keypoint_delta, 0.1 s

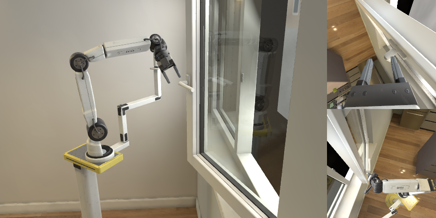R 33 277 1227, 41 78 -47, 89 -45 4, 42. Camera 1665, -1 32 95, 100 4 0

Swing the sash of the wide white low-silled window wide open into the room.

R530519549466501495471513485
